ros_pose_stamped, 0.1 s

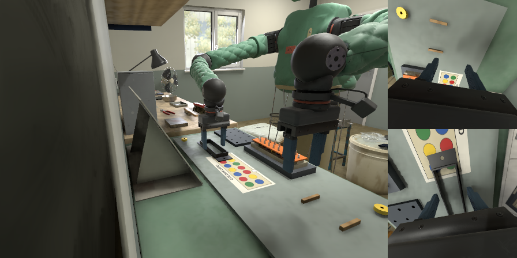R 850 129 901, 0 0 -100, 98 -20 0, 68. L 902 501 991, 0 -1 -100, 98 -21 0, 64. Base. Camera 1299 707 1193, -50 -81 -30, -84 54 -3
right_pose: {position: {x: 0.8500, y: 0.1288, z: 0.9012}, orientation: {x: 0.775, y: 0.632, z: -0.003, w: 0.001}}
right_gripper: {position: 0.0675}
left_pose: {position: {x: 0.9021, y: 0.5008, z: 0.9906}, orientation: {x: 0.777, y: 0.629, z: -0.002, w: 0.002}}
left_gripper: {position: 0.0641}
base: {forward: 0.0000, left: 0.0000, turn_left: 0.000}

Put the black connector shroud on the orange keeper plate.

right_pose: {position: {x: 0.8502, y: 0.1288, z: 0.8873}, orientation: {x: 0.775, y: 0.632, z: -0.002, w: 0.001}}
left_pose: {position: {x: 0.9021, y: 0.5008, z: 0.9907}, orientation: {x: 0.777, y: 0.629, z: -0.002, w: 0.002}}
